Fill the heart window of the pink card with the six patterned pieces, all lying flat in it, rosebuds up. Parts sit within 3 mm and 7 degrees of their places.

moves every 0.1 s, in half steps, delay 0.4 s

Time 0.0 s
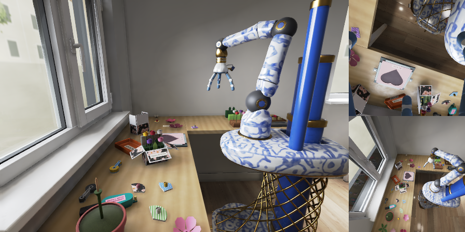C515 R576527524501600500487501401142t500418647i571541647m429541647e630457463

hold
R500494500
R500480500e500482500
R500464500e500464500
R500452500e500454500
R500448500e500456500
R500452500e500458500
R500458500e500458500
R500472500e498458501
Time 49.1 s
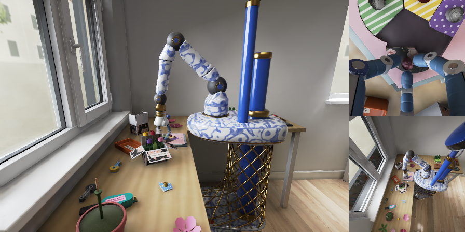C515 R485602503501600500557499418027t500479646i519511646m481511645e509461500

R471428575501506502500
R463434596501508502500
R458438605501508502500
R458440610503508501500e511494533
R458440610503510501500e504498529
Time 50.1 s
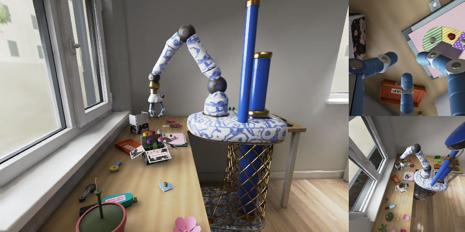C515 R471570540499600501548501412032t500476647i521512646m479512646e524450514

R452496621502510504500
R454512620502508504500
R454530616503508503500
R455552609503508503500
R458566601502508504500
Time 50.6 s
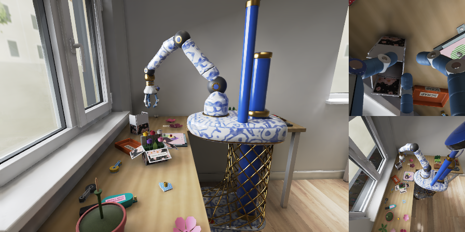C515 R459563570498600502541502409032t500476647i521512646m479512646e516459527

R463570587502508504500e463598559
R469566576502506504500e470596549
R475554556503504503500
R482544541
R488532526
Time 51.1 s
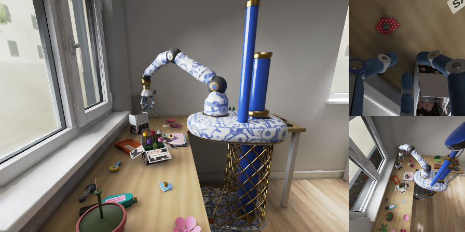C515 R448575598497600502534503406032t500476647i521512646m479512646e505482545

R492522512
R496512506
hold
hold
hold
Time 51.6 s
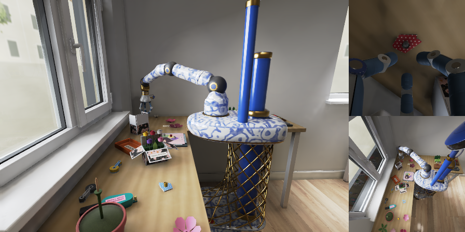C515 R443586608496600503532504405032t500476647i521512646m479512646e502498552

R499508498t500502500i498499500m501499500
R497520497t500504499i496497499m504498499
R494538496501500497500t500502500i499499500m501499500
R492552497t500504499i496497499m504498499
R495562498501500497500t500499501i500500501m499500501
R498560501502500499500
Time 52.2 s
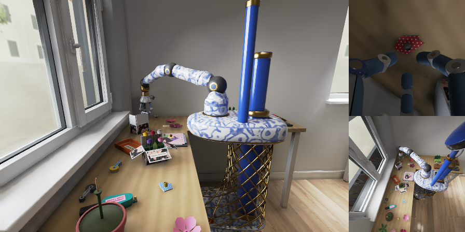C515 R443588608496600504532505405030t500477647i520512646m480511646e501500553

R498550501
R498536501t500499500i501501500
R498524501
R500516500
R500506500
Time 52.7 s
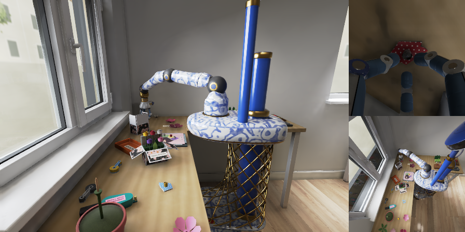C515 R442601608498600504532505405026t500478647i518510647m481510647e499511554

hold
hold
Rt500503500i498499500m503499500
Rt500506500i496498500m505498500
hold
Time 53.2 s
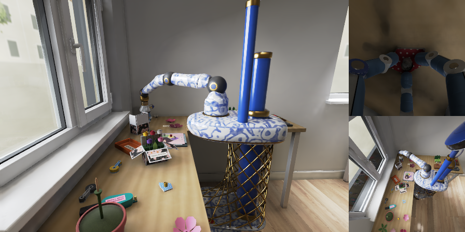C515 R442606608498600505532505405028t500478647i519511647m481510647e499513554

Rt500506500i496497500m505497500
Ri496497500m504497500
Rt500504498i496497498m505497498
Rt500511493i486492491m514492491
Rt500517490i479488486m520489486
R500498500t500514492i483490488m517490488
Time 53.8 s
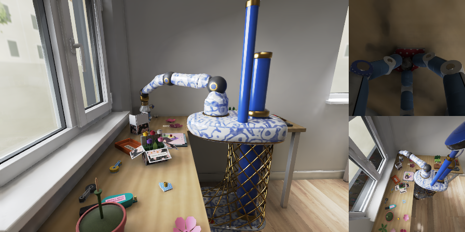C515 R442606608498600505532505405016t500485647i514508647m486508647e499513554

R500488500t500515492i481488487m519489487
R500474500t500516491i480488486m520489486
R501450497500504500500t500517490m521489485
R504430494500512500500i479487485
R512412477498532501500
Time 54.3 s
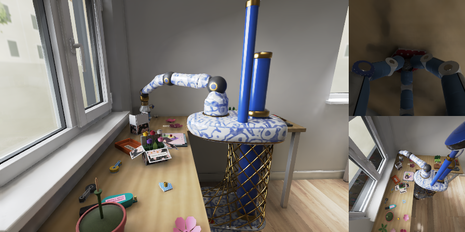C515 R442606608498600505532505405010t500487645i512507645m489506645e499513554

R523406459496552502500m522488485
R530410440496566502500e505394438
R536422431496572500500
R537430423496572500500
R539434423496572500500
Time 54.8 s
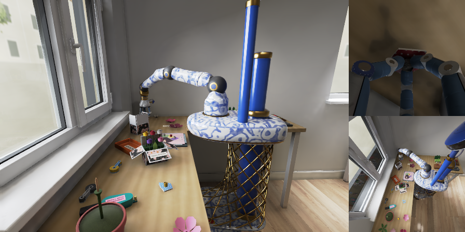C515 R443590605497600504517505402010t500487645i512507645m489506645e500494549

R541438417495574498500
R542446415495574498500
R545460411495574498500
R547474406497572497500e530448422
R546490404497572497500e529458423
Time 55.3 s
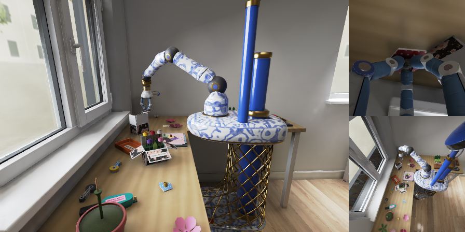C515 R453570586498600503455502411010t500487645i512507645m489506645e506470530

R546504404497572497500e527466430
R547522406497572497500e523476439
R544538409497572497500i479486484m522488484e516486444
R543548412497574497500e509496448
R542550415497572497500
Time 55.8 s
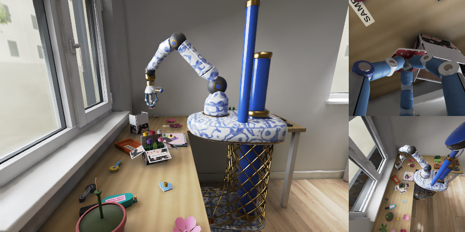C515 R465563562500600501410500457010t500487645i512507645m489506645e514457510

R542552415498572496500
R542552415498572496500
R540552415498572496500
R541554417498570496500
R539562423498562496500e487520458
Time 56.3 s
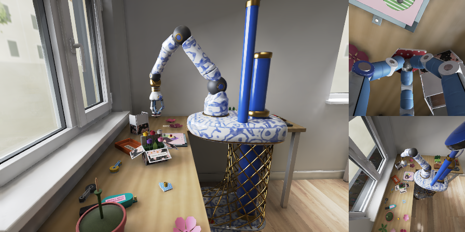C515 R477574539501600499402502521010t500487645i512507645m489506645e517455496

R532566435499550498500e476528467
R519564460499532498500e467532486
R510556482498514501500e465530505
R505542496498504501500e471524513
R502526499
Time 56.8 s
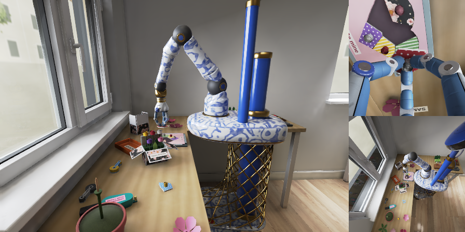C515 R487589518503600497432504574010t500487645i512507645m489506645e515459485

R500512500
hold
hold
R500500500500498500500
R501504502503492501500t500518490i479485484m523488484
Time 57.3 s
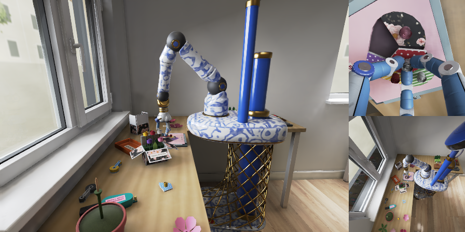C515 R490601514503600497441505580010t500487645i512507645m489506645e508465486

R502508504504486500500
R501510502504488500500
R498510501
R499508503500498500500
R499508503500498500500
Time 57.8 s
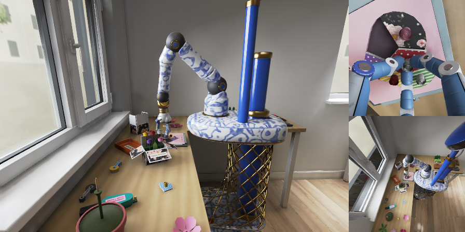C515 R490602514503600498436503577009t500487645i512507645m489506645e508465486

hold
hold
hold
Rt500513493i485490490m516491489
Rt500504499i495497498m505497498
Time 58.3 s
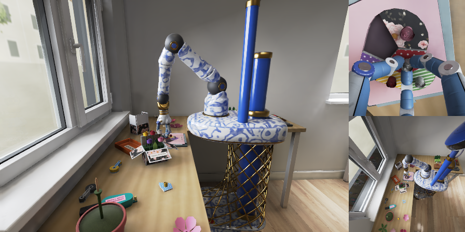C515 R490604515503600499434503575009t500487645i512506645m489506645e506467487

R500498500t500499500i501500500m499500500
Rt500499500i501500500m499501500
R500496500t500499499i501501499m499501499
Rt500498499i501501499m499501499
R500494500t500493500i505503500m494504500
R500494500t500492501i507504501m493504501
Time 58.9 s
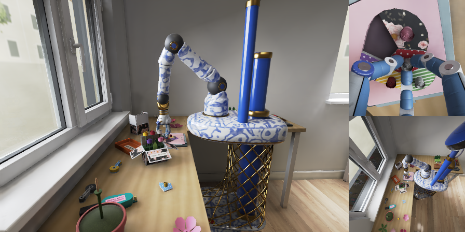C515 R490604515503600499434503575014t500485646i514507645m487507646e506467487

R500486500i505503502
R502476499i503502501m496502501
R501456497
R499436489500498500500t500499500
R496420467500492500500
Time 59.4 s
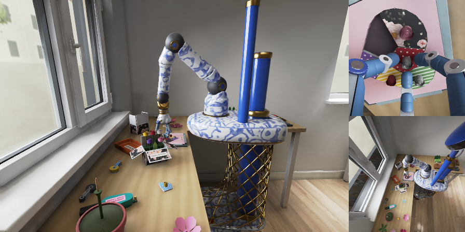C515 R489602515503600499434503575029t500477646i520511646m481511646e508465486

R493412442500488500500
R492408420500482500500e598456455
R494410410500478500500
R501412405500478500500m500501500
R506416403499478498500
